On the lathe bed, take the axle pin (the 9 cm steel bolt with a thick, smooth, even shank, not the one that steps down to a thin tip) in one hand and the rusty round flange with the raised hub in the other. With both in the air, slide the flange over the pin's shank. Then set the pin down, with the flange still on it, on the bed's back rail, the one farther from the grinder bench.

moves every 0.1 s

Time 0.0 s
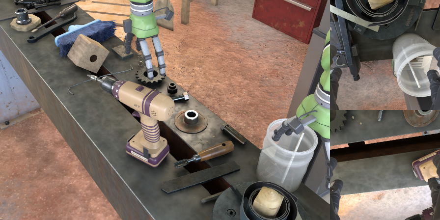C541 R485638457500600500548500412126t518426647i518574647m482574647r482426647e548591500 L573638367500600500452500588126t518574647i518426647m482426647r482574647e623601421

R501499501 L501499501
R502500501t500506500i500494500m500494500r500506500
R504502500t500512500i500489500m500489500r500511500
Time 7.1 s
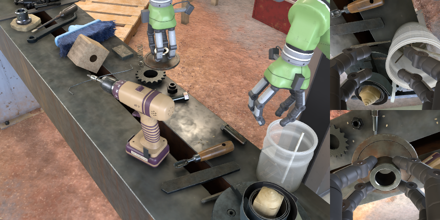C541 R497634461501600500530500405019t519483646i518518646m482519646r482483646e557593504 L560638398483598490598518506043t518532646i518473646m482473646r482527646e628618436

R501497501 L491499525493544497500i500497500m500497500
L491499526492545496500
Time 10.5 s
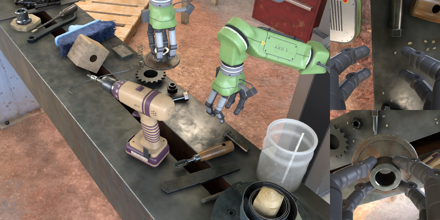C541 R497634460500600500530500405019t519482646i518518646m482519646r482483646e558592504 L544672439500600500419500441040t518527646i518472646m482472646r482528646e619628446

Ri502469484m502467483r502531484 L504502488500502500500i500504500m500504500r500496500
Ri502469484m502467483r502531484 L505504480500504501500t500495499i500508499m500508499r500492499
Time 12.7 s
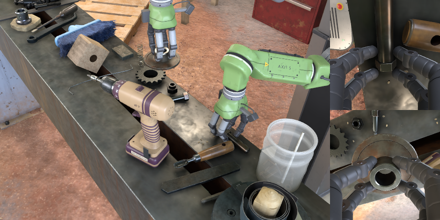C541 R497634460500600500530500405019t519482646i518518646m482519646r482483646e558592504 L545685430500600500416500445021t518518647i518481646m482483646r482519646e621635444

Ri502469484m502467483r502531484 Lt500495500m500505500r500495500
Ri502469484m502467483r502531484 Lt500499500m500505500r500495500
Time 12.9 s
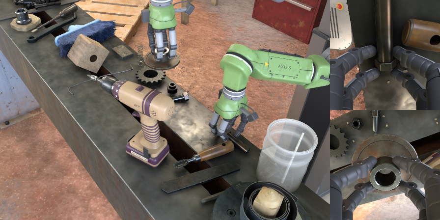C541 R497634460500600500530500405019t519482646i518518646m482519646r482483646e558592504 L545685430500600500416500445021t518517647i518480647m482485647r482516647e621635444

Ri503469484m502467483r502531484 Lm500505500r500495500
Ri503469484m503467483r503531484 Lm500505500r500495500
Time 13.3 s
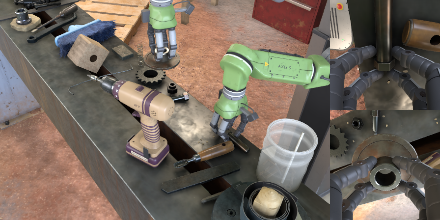C541 R497634460500600500530500405019t519482646i518518646m482519646r482483646e558592504 L545685430500600500416500445020t518516647i518480647m482491647r482510647e621635444

Ri503469484m503467483r503531484 Lm500505500r500495500
Ri503469484m503467483r503531484 Lt500494498i500507498m500506497r500494497
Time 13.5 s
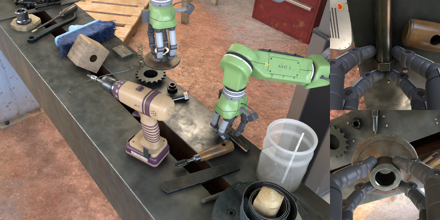C541 R497634460500600500530500405019t519482646i518518646m482519646r482483646e558592504 L545685430500600500416500445020t518516647i518480647m482493647r482508647e621635444

Ri503469484m503467483r503531484 Lt500485494i500520492m500518490r500482490
Ri503469484m503467483r503531484 Lt500477489i500531485m500529481r500471482
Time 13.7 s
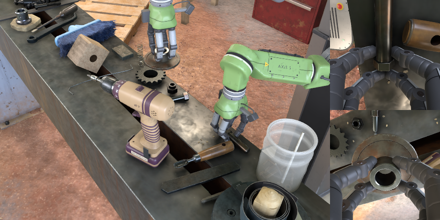C541 R497634460500600500530500405019t519482646i518518646m482519646r482483646e558592504 L545685430500600500416500445015t518513646i518482646m482495646r482506646e621635444

Ri503469484m503467483r503531484 Lt500477488i500532483m500531479r500469480
Ri503469484m503467483r503531484 Lm500530480
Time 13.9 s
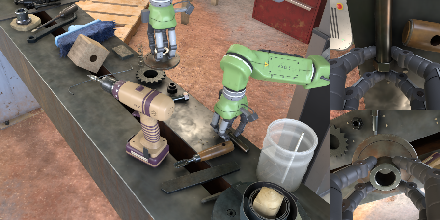C541 R497634460500600500530500405019t519482646i518518646m482519646r482483646e558592504 L545685430500600500416500445013t518512646i518483645m482496645r482505645e621635444

Ri503469484m503467483r503531484
Ri503469484m503467483r503531484
Ri503469484m503467483r503531484
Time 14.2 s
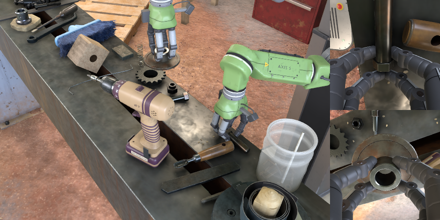C541 R497634460500600500530500405019t519482646i518518646m482519646r482483646e558592504 L546685430500600500416500445013t518512646i518483645m482495645r482505645e621635444

Ri503469484m503467483r503531484
Rt498521491i503469484m503467483r503531484
Ri503469484m503467483r503531484 L501495501
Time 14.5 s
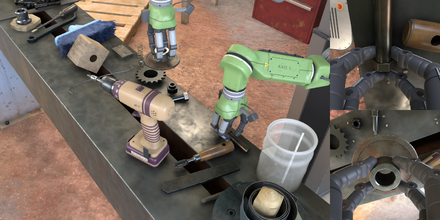C541 R497634460500600500530500405020t519482646i518518646m482519646r482483646e558592504 L546685430500600500416500445012t518512646i518483645m482495645r482505645e621635444

Ri503469484m503467483r503531484 L501491501500500499500
Rt499522490i503469484m503467483r503531484 L499488501497503498500
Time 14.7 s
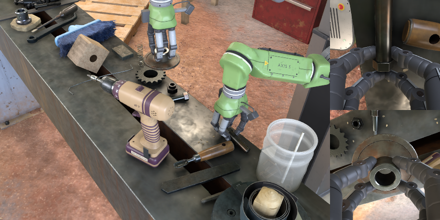C541 R497634460500600500530500405020t518482646i518518646m482519646r482483646e558592504 L546683430501600500416500446013t518512646i518483645m482495645r482505645e621634444

Ri503469484m503467483r503531484 L498487502494506497500
Ri503469484m503467483r503531484 L497488504492509496500
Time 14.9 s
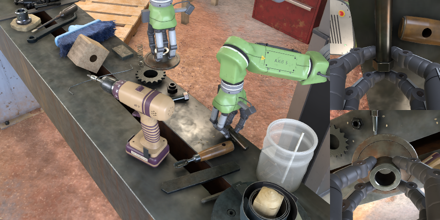C541 R497634460500600500530500405020t519482646i518518646m482519646r482483646e558592504 L545681430503600494413500450013t518512646i518483645m482495645r482505645e619633444

Ri503469484m503467483r503531484 L495490504490511494500
Ri503469484m503467483r503531484 L494491504488512494500
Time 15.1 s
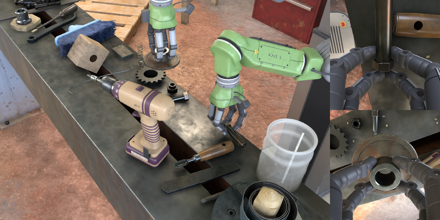C541 R497634460500600500530500405020t519482646i518518646m482519646r482483646e558592504 L543679431507599486409500458013t518512646i518483645m482495645r482505645e616631446

Ri503469484m503467483r503531484 L494491505488512495500
Ri503469484m503467483r503531484 L495492505488512496500
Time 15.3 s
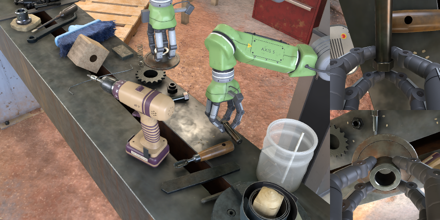C541 R497634460500600500530500405020t519482646i518518646m482519646r482483646e558592504 L542677432508597476406500467013t518512646i518483645m482495645r482505645e613631448

Ri503469484m503467483r503531484 L495492504488513496500
Ri503469484m503467483r503531484 L495492504487513496500
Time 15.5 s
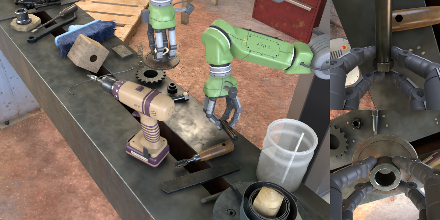C541 R497634460500600500530500405020t519482646i518518646m482519646r482483646e558592504 L540676432509594466403501477013t518512646i518483645m482495645r482505645e612631450

Ri503469484m503467483r503531484 L495492505487512497500
Ri503469484m503467483r503531484 L495493505487512498500
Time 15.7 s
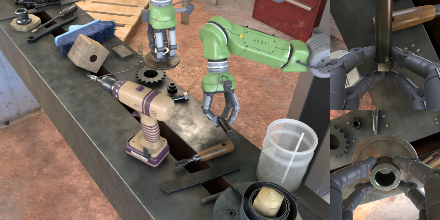C541 R497634460500600500530500405020t519482646i518518646m482519646r482483646e558592504 L539675433507590456401501486013t518512646i518483645m482495645r482505645e611631452

Ri503469484m503467483r503531484 L495493504488512499500
Ri503469484m503467483r503531484 L495494504487512499500
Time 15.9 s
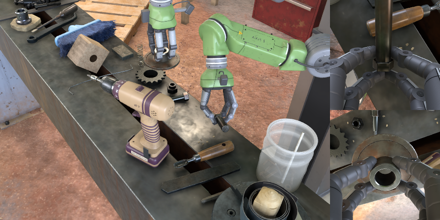C541 R497634461500600500530500405020t519482646i518518646m482519646r482483646e558592504 L537673433503585448400501495012t518512646i518483645m482495645r482505645e611633454

Ri503469484m503467483r503531484 L495494504487512500500
Ri503469484m503467483r503531484 L494494505487513501500
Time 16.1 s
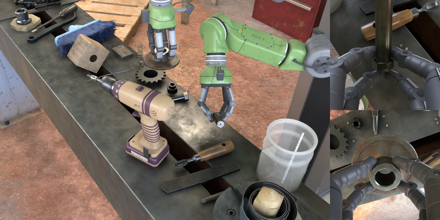C541 R497634461500600500530500405020t519482646i518518646m482519646r482483646e558592504 L535672434498580440400501504012t518512646i518483645m482495645r482505645e611634456

Ri503469484m503467483r503531484 L494494505487513501500
Ri503469484m503467483r503531484 L494495504487512501500
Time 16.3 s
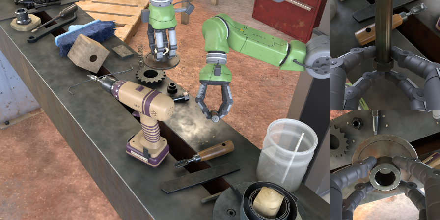C541 R497634461500600500530500405020t519482646i518518646m482519646r482483646e558592504 L534671435491573433401501514012t518512646i518483645m482495645r482505645e613636458

Ri503469484m503467483r503531484 L494496504488512502500
Ri503469484m503467483r503531484 L495496504488512503500
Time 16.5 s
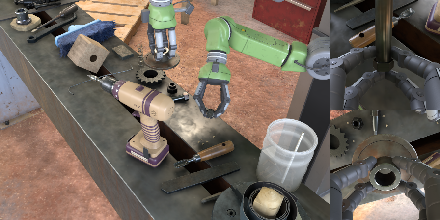C541 R497634461500600500530500405020t519482646i518518646m482519646r482483646e558592504 L532670435484567427403501523012t518512646i518483645m482495645r482505645e615638459

Ri503469484m503467483r503531484 L495496504487512504500
Ri503469484m503467483r503531484 L494495504487513505500
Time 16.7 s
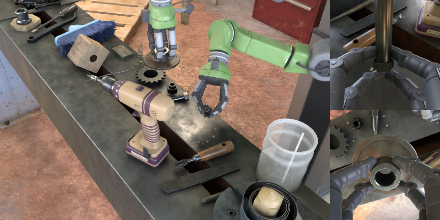C541 R497634461500600500530500405020t519482646i518518646m482519646r482483646e558592504 L530669436475559423405501532012t518512646i518483645m482495645r482505645e618640459

Ri503469484m503467483r503531484 L494496504488513505500
Ri503469484m503467483r503531484 L493496504488512505500
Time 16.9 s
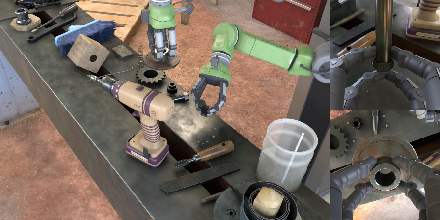C541 R497634461500600500530500405020t519482646i518518646m482519646r482483646e558592504 L528668437465551421409501541012t518512646i518483645m482495645r482505645e621642459

Ri503469484m503467483r503531484 L493497504488512506500
Ri503469484m503467483r503531484 L493497504489513506500
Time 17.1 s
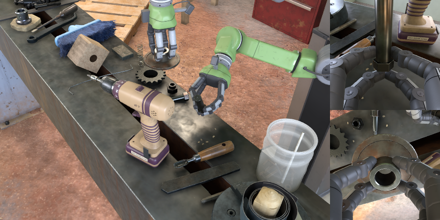C541 R497634461500600500530500405020t519482646i518518646m482519646r482483646e558592504 L525668438456542421413501549012t518512646i518483645m482495645r482505645e624643459

Ri503469484m503467483r503531484 L493497503489513507500
Ri503469484m503467483r503531484 L493497504489512508500
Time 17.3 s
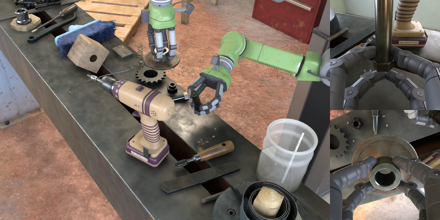C541 R497634461500600500530500405020t519482646i518518646m482519646r482483646e558592504 L523667439447533422418502557012t518512646i518483645m482495645r482505645e627645458

Ri503469484m503467483r503531484 L492498504489512508500
Ri503469484m503467483r503531484 L492498504490513508500
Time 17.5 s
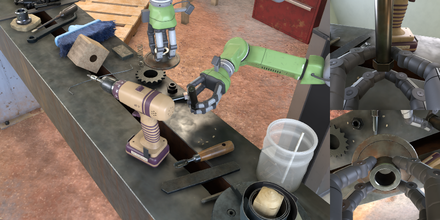C541 R497634461500600500530500405020t519482646i518518646m482519646r482483646e558592504 L520666440438524425423502564012t518512646i518483645m482495645r482505645e630646457

Ri503469484m503467483r503531484 L492499503490513509500
Ri503469484m503467483r503531484 L492499503491512510500
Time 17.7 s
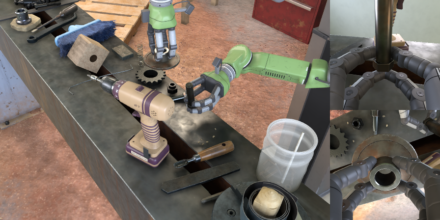C541 R497634461500600500530500405020t519482646i518518646m482519646r482483646e558592504 L518666441430514430430502571012t518512646i518483645m482495645r482505645e633647455

Ri503469484m503467483r503531484 L492499503492512509500
Rt498522490i503469484m503467483r503531484 L493499503493511508500
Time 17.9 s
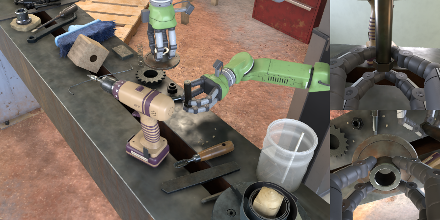C541 R497634461500600500530500405020t519482646i518518646m482519646r482483646e558592504 L516666442423505436436502577012t518512646i518483645m482495645r482505645e635648454

Ri503469484m503467483r503531484 L494499502494509507500
Ri503469484m503467483r503531484 L496499501496506505500
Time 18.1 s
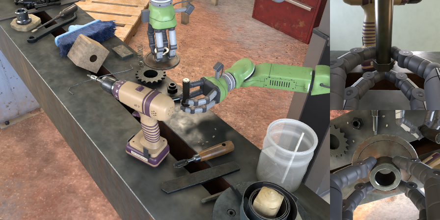C541 R497634460500600500530500405020t518482646i518518646m482519646r482483646e558592504 L514666442419499441441502581012t518512646i518483645m482495645r482505645e636649453

Ri503469484m503467482r503531483 L499499501498504503500
Ri503469484m503467482r503531483
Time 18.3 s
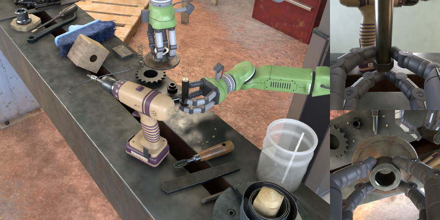C541 R497634460500600500530500405020t518482646i518518646m482519646r482483646e558592504 L514666442418497443443502582012t518512646i518483645m482495645r482505645e636650453

Ri503469484m503467483r503531484 L501498500
Rt499522490i503469484m503467483r503531484 L501498500500500501500
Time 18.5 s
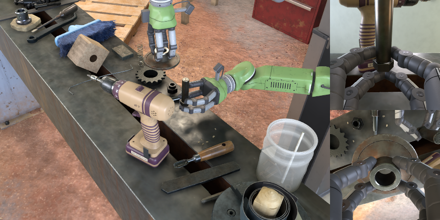C541 R497634461500600500530500405020t518482646i518518646m482519646r482483646e558592504 L514666442418497443443502582012t518512646i518483645m482495645r482505645e636650453

Ri503469484m503467483r503531484
Ri503469484m503467483r503531484
R502497499i503469484m503467483r503531484
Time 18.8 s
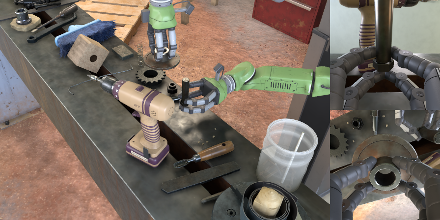C541 R497634461500600500530500405020t518482646i518518646m482519646r482483646e558592504 L514666442418497443443502582012t518512646i518483645m482495645r482505645e636650453

R505497497i503469484m503467483r503531484
R509498493i503469484m503467483r503531484
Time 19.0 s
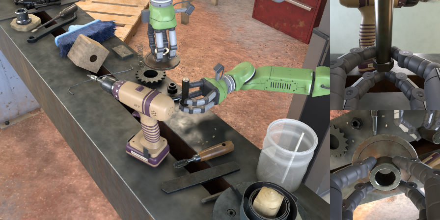C541 R498634460500600500530500405020t518482646i518518646m482519646r482483646e558592504 L514666442418497443443502582012t518512646i518483645m482495645r482505645e636650453

R515498486i503469484m503467483r503531484
R521498480i503469484m503467483r503531484
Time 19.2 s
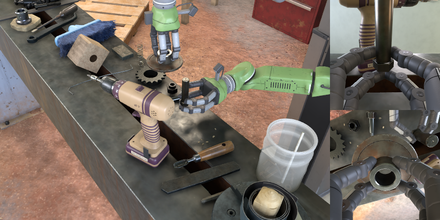C541 R500634457500600500530500404020t518482646i518518646m482519646r482483646e559593503 L514666443418497443443502582012t518512646i518483645m482495645r482505645e636650453

R525498476i503469484m503467483r503531484
R525498475i503469484m503467482r503531484
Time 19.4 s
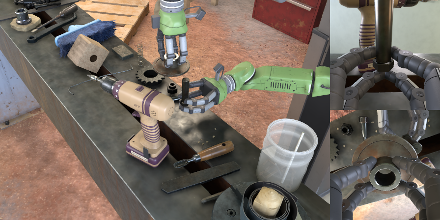C541 R505634452500600500530500405020t518482646i518518646m482519646r482483646e561594500 L514666442418497443443502582012t518512646i518483645m482495645r482505645e636650453

R522499479i503469484m503467482r503531484
R518499483i503469484m503467483r503531484
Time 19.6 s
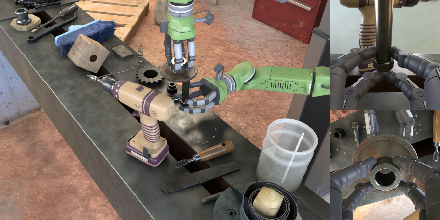C541 R510634446500600500530500405020t518482646i518518646m482519646r482483646e563594498 L514666442418497443443502582012t518512646i518483645m482495645r482505645e636650453

R513499488i503469484m503467483r503531484
R509499492i503469484m503467483r503531484
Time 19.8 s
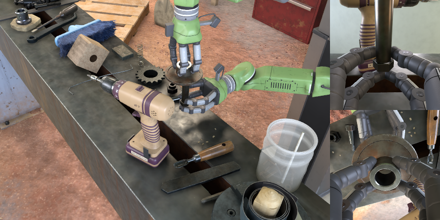C541 R513635443500600500530500404020t518482646i518518646m482519646r482483646e564595497 L514666442418497443443502582012t518512646i518483645m482495645r482505645e636650453

R505499497i503469484m503467483r503531484
Ri503469484m503467483r503531484
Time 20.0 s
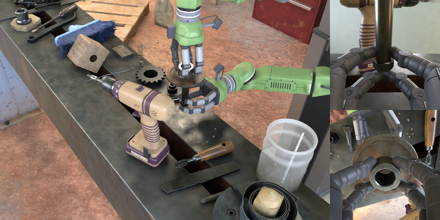C541 R514635442500600500530500404020t518482646i518518646m482519646r482483646e564595496 L514666442418497443443502582012t518512646i518483645m482495645r482505645e636650453

R502497501i503469484m503467483r503531484
Ri503469484m503467483r503531484
Ri503469484m503467483r503531484
R501500501i503469484m503467483r503531484
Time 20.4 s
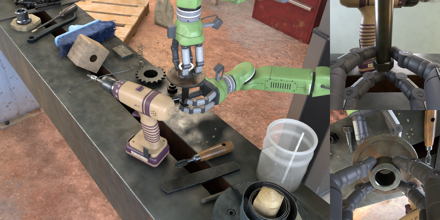C541 R514635442500600500530500405020t518482646i518518646m482519646r482483646e564595496 L514666442418497443443502582012t518512646i518483645m482495645r482505645e636650453

R501503501i503469484m503467483r503531484
R502505501i503469484m503467483r503531484
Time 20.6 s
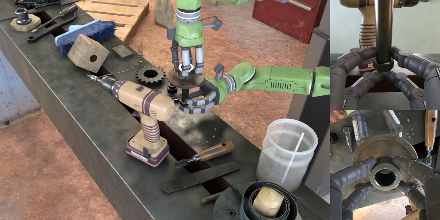C541 R514636442500600500530500405020t518482646i518518646m482519646r482483646e564596496 L514666442418497443443502582012t518512646i518483645m482495645r482505645e636650453

R502506501i503469484m503467483r503531484
R502509501i503469484m503467483r503531484
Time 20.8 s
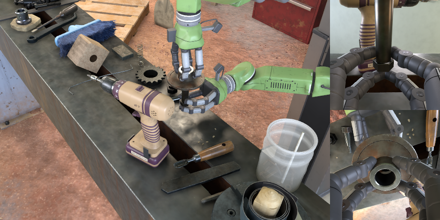C541 R514638442500600500530500405020t518482646i518518646m482519646r482483646e565598497 L514666442418497443443502582012t518512646i518483645m482495645r482505645e636650453

R502512501i503469484m503467482r503531484
R502517501i503469484m503467482r503531484
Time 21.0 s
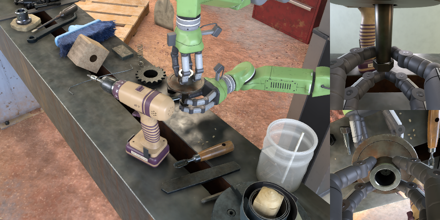C541 R514641442500600500530500405020t518482646i518518646m482519646r482483646e565600497 L514666442418497443443502582012t518512646i518483645m482495645r482505645e636650453

R502519501i503469484m503467483r503531484
R502518501i503469484m503467483r503531484
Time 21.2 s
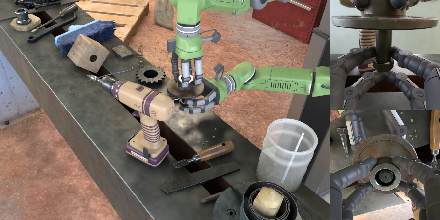C541 R514646442500600500530500405020t518482646i518518646m482519646r482483646e565604497 L514666442418497443443502582012t518512646i518483645m482495645r482505645e636650453

R502515500i503469484m503467483r503531484
R502510500i503469484m503467483r503531484
